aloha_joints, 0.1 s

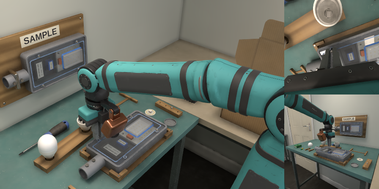R joints -24 -13 122 0 71 -170, 470 182 71, 0 0 -100, 25 -97 0, 8. Camera -263 468 751, 71 -43 -55, -49 -87 5
[-0.420, -0.224, 2.123, -0.003, 1.238, -2.970, 0.07]

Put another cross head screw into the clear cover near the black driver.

[-0.420, -0.221, 2.133, -0.003, 1.226, -2.969, 0.00]
